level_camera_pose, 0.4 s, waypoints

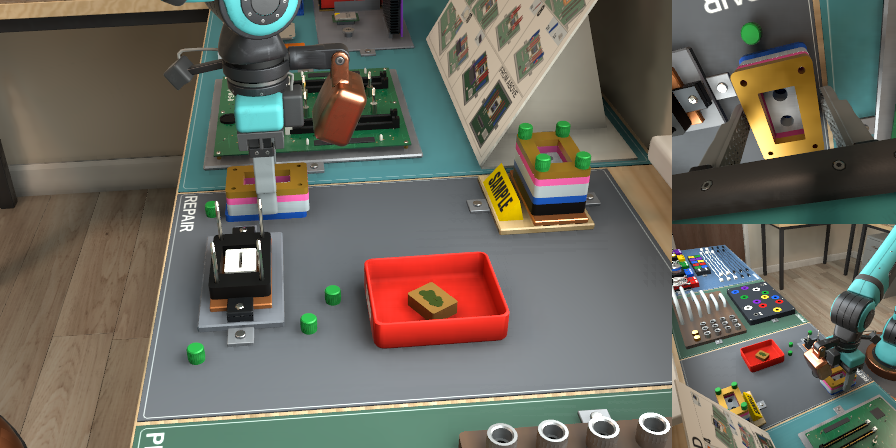R -92 479 818, 0 100 -1, -6 1 100, 66. Camera 506, -2 55 84, 100 3 0
R477620454500600499494501600066

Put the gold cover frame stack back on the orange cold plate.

R477621454500600499494501600066
